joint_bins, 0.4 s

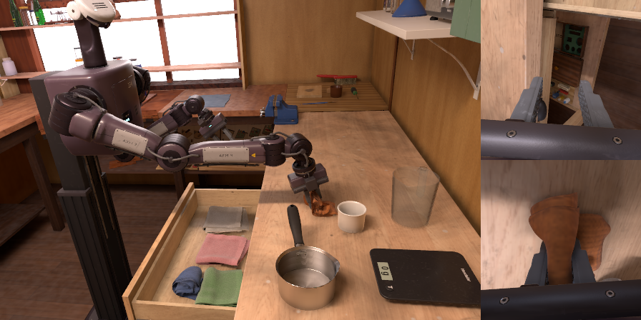R joints 60 -6 -4 32 -11 -76 -87, 749 -124 905, 25 6 -97, 94 24 26, 18. L joints -21 -5 3 143 -4 -87 -92, 421 231 970, 58 0 -82, -82 1 -58, 40. Torso joints 753. Base. Camera 678 -1106 1514, -14 90 -42, 99 12 -7

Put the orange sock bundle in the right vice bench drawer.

94 129 131 205 118 104 138 22 128 128 128 128 128 128 128 93 128 128 128 128
